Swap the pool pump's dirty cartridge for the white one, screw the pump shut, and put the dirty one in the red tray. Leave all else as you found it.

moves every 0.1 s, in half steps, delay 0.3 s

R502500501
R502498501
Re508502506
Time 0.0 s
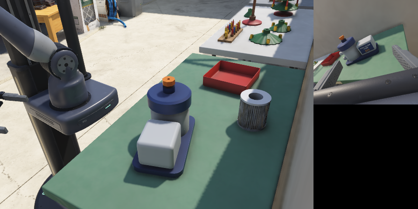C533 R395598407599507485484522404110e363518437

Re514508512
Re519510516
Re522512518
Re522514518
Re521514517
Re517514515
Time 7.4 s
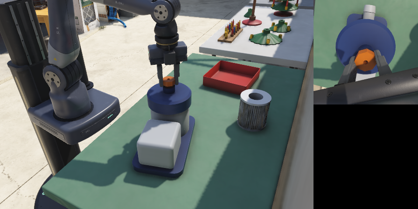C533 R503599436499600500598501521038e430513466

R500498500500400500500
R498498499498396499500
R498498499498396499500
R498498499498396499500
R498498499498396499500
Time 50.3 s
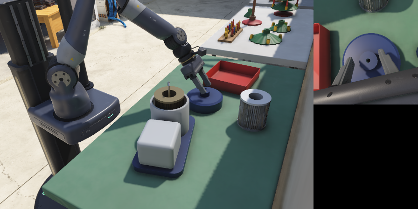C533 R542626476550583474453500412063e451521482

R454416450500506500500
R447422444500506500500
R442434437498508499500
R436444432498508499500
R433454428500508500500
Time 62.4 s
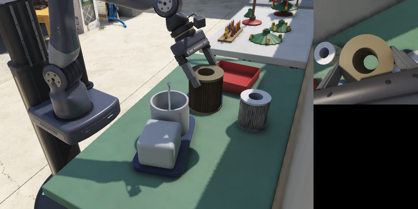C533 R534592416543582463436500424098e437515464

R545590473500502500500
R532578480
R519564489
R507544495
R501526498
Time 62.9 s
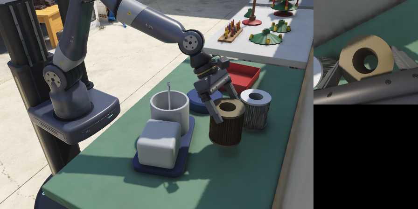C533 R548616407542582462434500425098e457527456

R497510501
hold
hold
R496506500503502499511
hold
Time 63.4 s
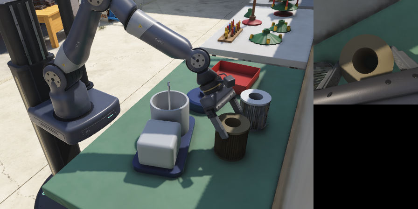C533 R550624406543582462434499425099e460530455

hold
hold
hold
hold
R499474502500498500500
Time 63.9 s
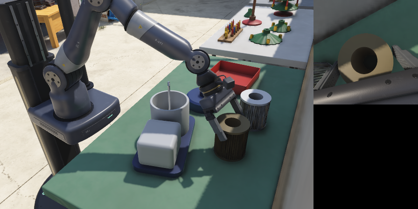C533 R550625406543582462433500426109e460530454

R504450506500496500500
R518438527500492500500
R533444550500488500500
R547456571498484499500
R555472581498484499500
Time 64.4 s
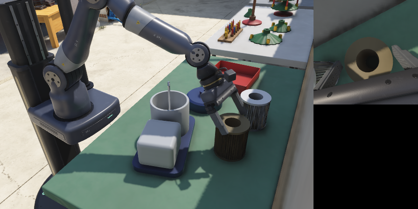C533 R552617408544582463436500423110e458528456

R560488586501484498500
R558496585501484498500
R553504578500486500500
R545510567500488500500
R531512545501492498500
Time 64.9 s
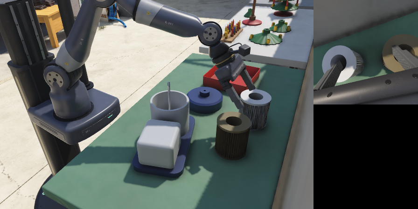C533 R568610430549582470448500415109e463530464

R516512526501494498500
R505506512
hold
hold
hold
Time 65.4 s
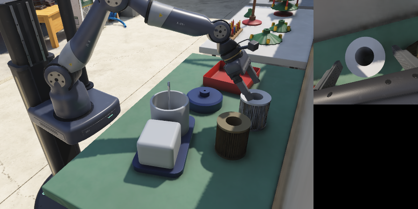C533 R576613441551582473454500411109e468534467

R512508495
R521520493
R517532493
R505534498
R498530499
R497522501
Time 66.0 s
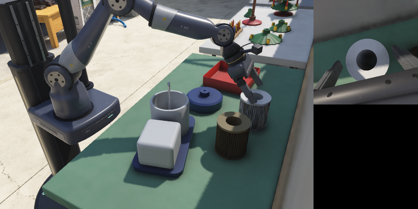C533 R579618440551582474454500411109e472537467

R498508499
hold
hold
R496498500500500500460
R497498501500500500460
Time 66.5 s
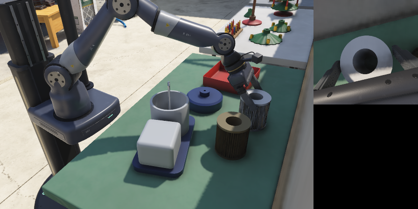C533 R579623440551582473454500411109e474539467

R498498499500500500460
R498498499500500500460
R496498498500500500490
R496498498500500500490
R498498499500500500490
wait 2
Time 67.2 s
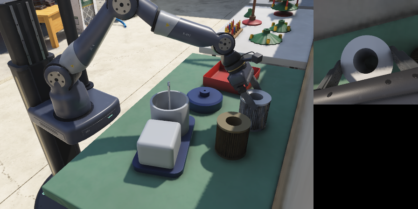C533 R579623440551582473454500411098e474539467

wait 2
R494472499
R487446498500502500500
R470422496499504497500
R453412496501506498500
R437410495500506500500
R428416495500506500500
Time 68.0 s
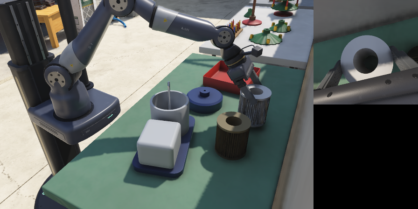C533 R577613439551581472453500412098e469534467

R422422495500506500500
R419426493500506500500
R414430493500506500500
R411434494500506500500
R410438493499506502500
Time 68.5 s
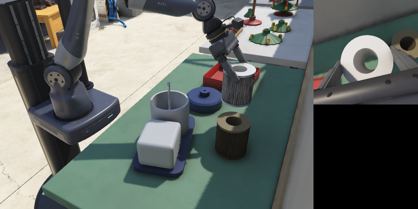C533 R557591438550581470448500415098e448520469

R408440492499506502500
R408444492500506500500
R403446492500506500500
R402452491502506501500
R403460492502506501500
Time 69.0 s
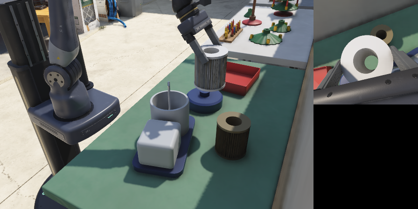C533 R533575437548581467443500418098e424511472

R410474493500506500500
R419488493499506502500
R446506495499504502500
R475516496500502500500
R492512498
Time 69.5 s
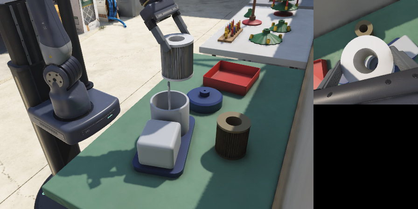C533 R508566435546581465439500421098e400510477

hold
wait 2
R498500499
R498512499
R499534497
R501558498
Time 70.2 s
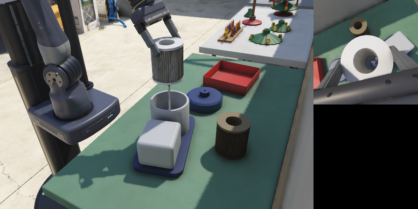C533 R504569435546581464438500421098e397510477

R501574498
R500582500
R498582499
R498584499
R498580499
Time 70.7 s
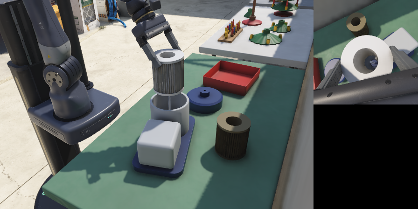C533 R505583435546581464438500421098e401510476

R498574499
R498560499
R497546501
R497538501500502500500
R500532500
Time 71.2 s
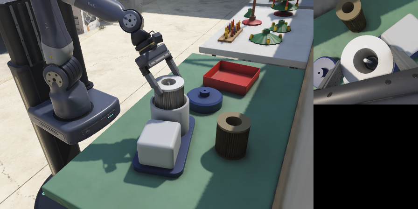C533 R505605435546581464438500421098e412510474

R497530501
R498524499
R498506499
R497502501
R497500501
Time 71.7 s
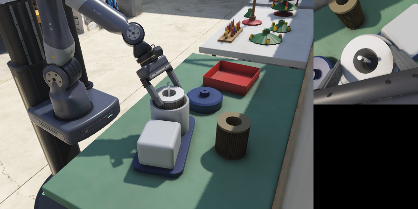C533 R505612435546580463438500422099e416510473

hold
hold
R497502501502500501512
hold
R498498499
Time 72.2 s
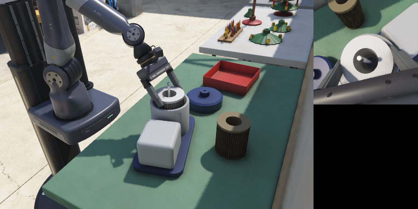C533 R505612435546581464438500422098e416510473

hold
hold
hold
R498484499
R497466501
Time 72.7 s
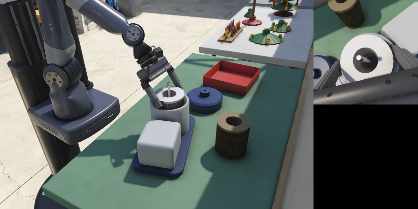C533 R505612435546581464438500422110e416510473

R488456514500498500500
R481450529500496500500
R488452550500494500500
R503458571501492503460
R529484580501492503460
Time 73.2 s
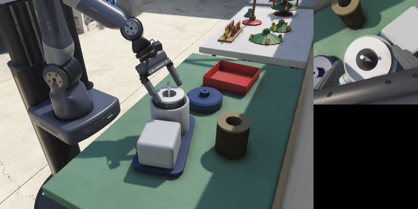C533 R503605437546581464439500421110e407510475

R552512580502492501460
R567532572502492501464
R571542564502492501500
R571548558502492501500
R571552556500490500500
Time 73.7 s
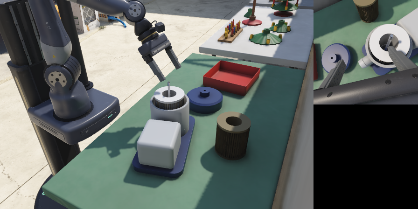C533 R510600456547582468444500417084e413510475

R571556551500490500500
R571558547503492499500
R561554539503494499500
R551548532500494500500
R535536520500494500500
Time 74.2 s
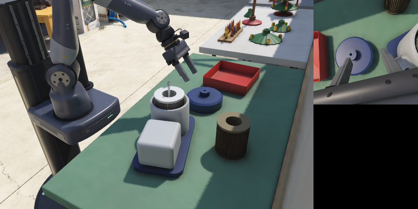C533 R528613470549583471450499413062e433514479

R520524510
R507512504
hold
hold
hold
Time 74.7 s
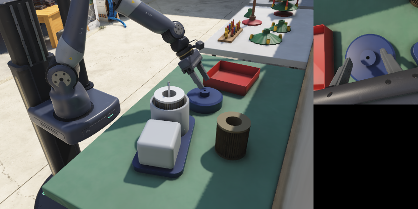C533 R541625478549583474454499411062e449520483

R502512492
R506526487501500498491
R505534489
R500534496
R498528499
R498518499
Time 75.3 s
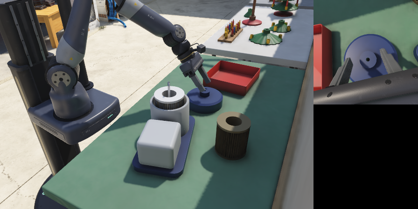C533 R542629476550583475455500411054e453523483

hold
hold
hold
R498500499500500500460
R498500499500500500460
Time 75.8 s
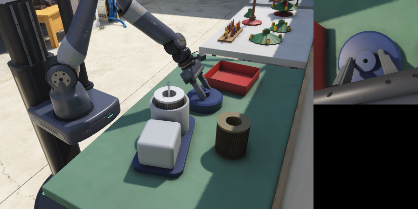C533 R542635476550583475455500411053e456525483

R498498499500500500460
R498498499500500500460
R498498499500500500490
R498498499500500500490
R498498499500500500490
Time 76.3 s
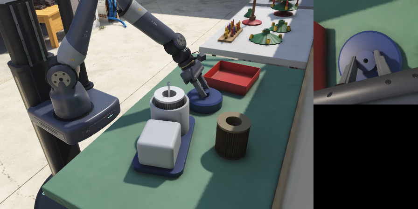C533 R542635476550583475455500411037e456525483

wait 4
R498472499500502500500
R497442496500504500500
R492416494500504500500
R487400487500506500500
R479394479500508500500
R472398470500506500500
R465402462500506500500
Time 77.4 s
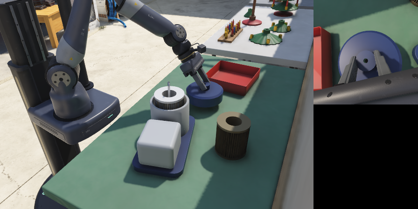C533 R541621475549583473452500412037e446519481

R459406453500508500500
R454416445500508500500
R447424440500506500500
R441436435500506500500
R436444427498508499500
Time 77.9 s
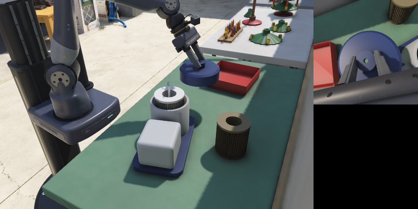C533 R532595465547583470446500416037e426512476

R431454423498508499500
R431466423500506500500
R436482427500506500500
R445498436500506500500
R462510456498506499500
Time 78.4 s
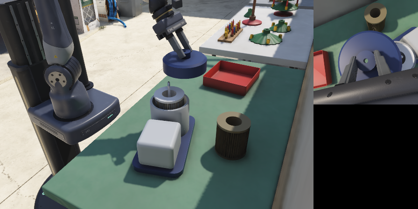C533 R517581449546583467442500419037e410510475

R479514476
R491510491
R497504496
R498500499
hold
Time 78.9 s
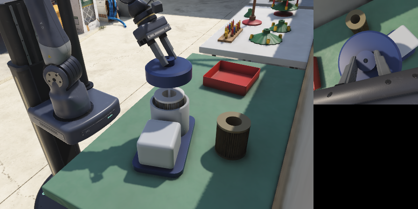C533 R505581435544583465438500422037e401510476

R498502499
R500520500
R500542500
R500554500
R498552499
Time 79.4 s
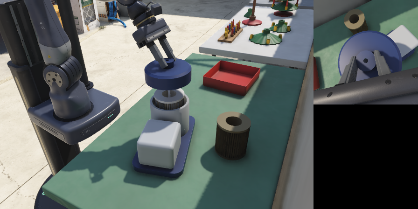C533 R504583434544583465438500422037e401510476

R498546499
R498540499
R498536499
R498536499
R498530499
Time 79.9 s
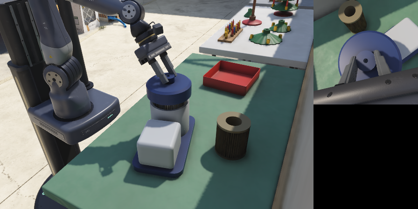C533 R505597434544583465438500422037e407510475

R498522499
R498510499
hold
hold
R497504501502500501515
